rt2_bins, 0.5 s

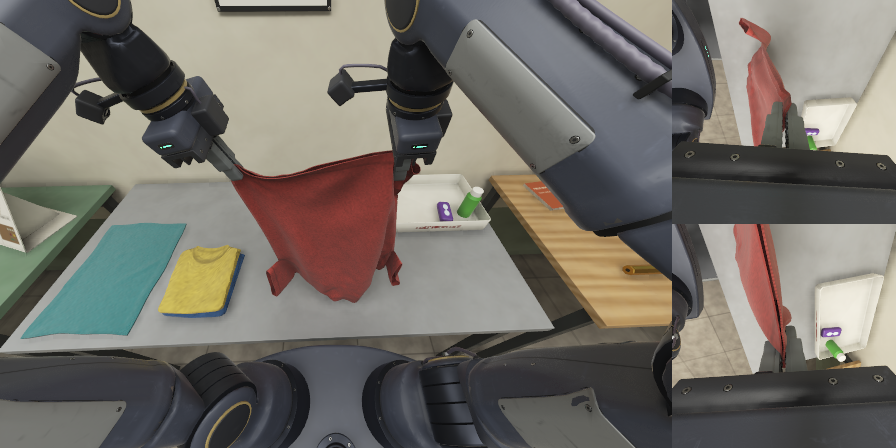R 357 -104 479, 22 -10 -97, 98 1 22, 3. L 356 170 480, 20 -24 -95, 98 2 20, 3. Base. Head 0 50. Camera 48 1 709, 64 0 -77, 0 -100 0

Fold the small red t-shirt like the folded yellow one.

0 128 128 129 128 128 128 242 128 128 128 128 128 128 241 128 128 128 128 128
